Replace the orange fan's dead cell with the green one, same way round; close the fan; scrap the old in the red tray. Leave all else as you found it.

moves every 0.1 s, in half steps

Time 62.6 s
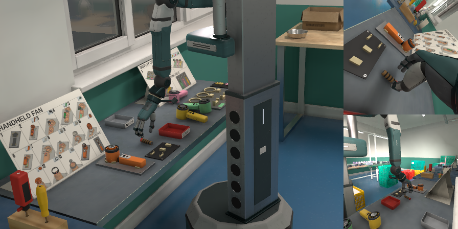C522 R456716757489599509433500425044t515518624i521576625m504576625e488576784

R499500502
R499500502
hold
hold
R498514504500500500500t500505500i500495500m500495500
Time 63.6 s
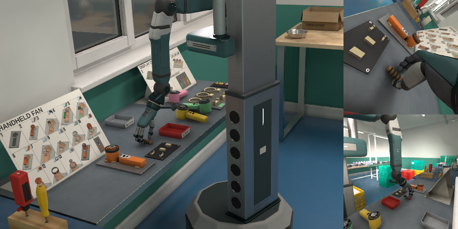C522 R455725758489599510433500426030t516525624i521569625m504570625e487584784

R500512500t500509498i500494499m500496499
Rt500498500i500501500m500500501
R500500500m500501500
Ri500503501
Rt500502501i500497501m500495500
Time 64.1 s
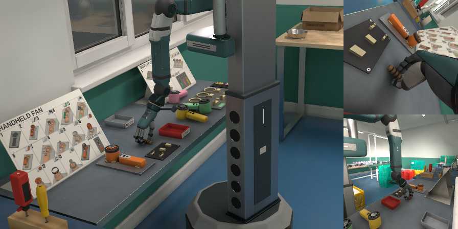C522 R454726758489599510433500426029t515525624i521569625m504570625e486586784

Rm500495500
Ri500495500m500495500
Rt500505500i500494500m500495500
Ri500494500m500495500
Rt499504500i500494500m500495500
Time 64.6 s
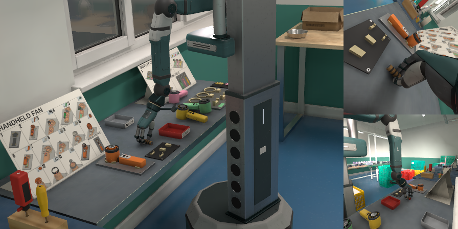C522 R454726758489599510433500426016t516530624i521562626m504562626e486586784

Rt499504500i500493500m500495500
Rt500501499i500497499m500499499
Rt501507498i500495498m500498499
Rt501512496i499493497m501497498
Rt501515496i499492497
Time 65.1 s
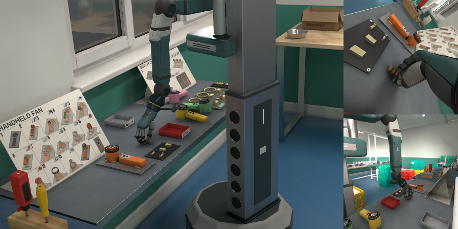C522 R455726758489599510433500426014t515531624i521560626m504560625e486586784

Rm500496498
Ri500491497
Rm500495498
hold
R500498500
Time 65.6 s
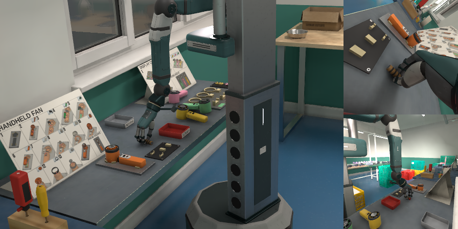C522 R454726758489599510433500426013t515532624i522560626m504560625e486586784

R500480500
R504460502
R516442509
R532436521
R554456536500498500500
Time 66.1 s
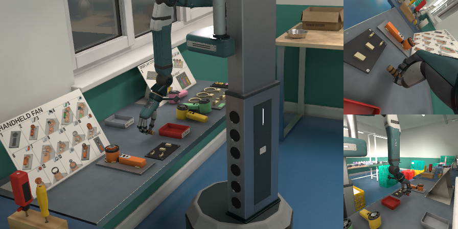C522 R459713761488599510433500425013t515532624i522560626m504560625e488575785

R571482548
R581500555500498500500
R584506558502498501500
R582510557502496501500
R577508553
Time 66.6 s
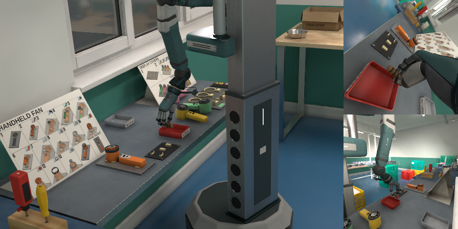C522 R480714776487599510436499424013t515532624i522560626m504560625e489574784

R560506542
R543504527
R522502514
hold
Rt502513496
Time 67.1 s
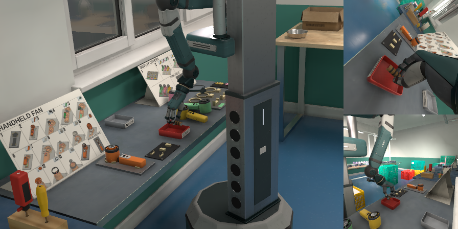C522 R488714781488599510436500423013t515532624i522560626m504560625e489578783

hold
R500502500
R500516500
R500530500500498500500
R501538498
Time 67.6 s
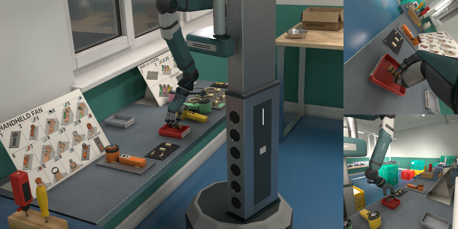C522 R488719781488599510436500423013t516532624i522560626m504560625e488581783

R501536498
R500530500500500500500
R501522503
R502512501
hold
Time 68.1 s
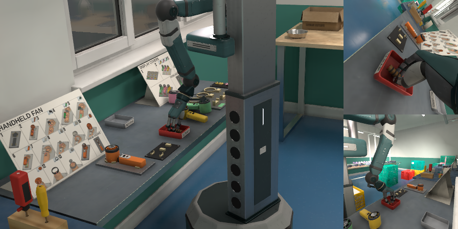C522 R488725781488599510436500423013t516532624i522560625m504560625e487589782

hold
hold
Rt501507498i499496498m500498499
Rt500501500i500500501m500499500
Rt500498500i500502500m500502500
Rt500496500i500504500m500504500
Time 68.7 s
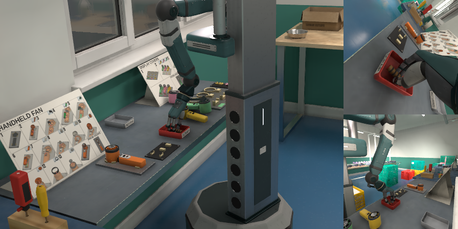C522 R488725781488599510436500423016t516530625i521561626m504561625e488588782

hold
Ri500503500
hold
Rt500498500i501502500
hold
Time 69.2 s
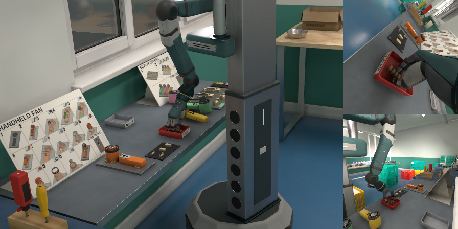C522 R488725781488599510436500423020t516529624i521564625m504564625e488588782

hold
Rt500497500
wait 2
R500478500t500492500i500507500m500506500
R498454499t500482500i499518500m500515500
R493430495t500486500i499515500
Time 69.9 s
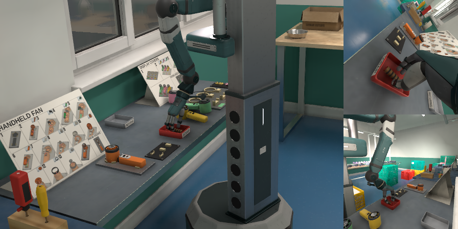C522 R488720780488599510436500423035t516520624i522571625m504570625e488584783

R487418490t499493500i499508500
R474412480t499500500
R464418471
R466434472
R475456478
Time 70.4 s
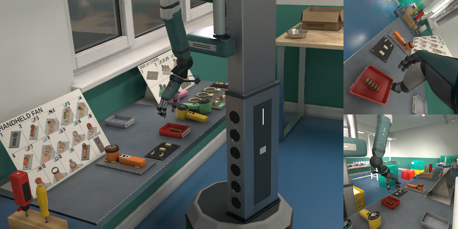C522 R482701776487599510436500423051t515514624i521580625m504579625e494560787

R487476490
R495492496
R500500500
hold
hold
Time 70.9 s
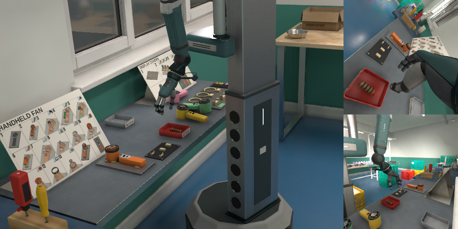C522 R479697774488599510436500423050t515514624i521579625m504579625e495556788

hold
hold
hold
hold
hold
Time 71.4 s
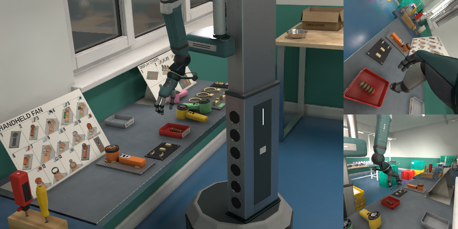C522 R479697774488599510436500423050t515514624i521579625m504579625e495556788

done
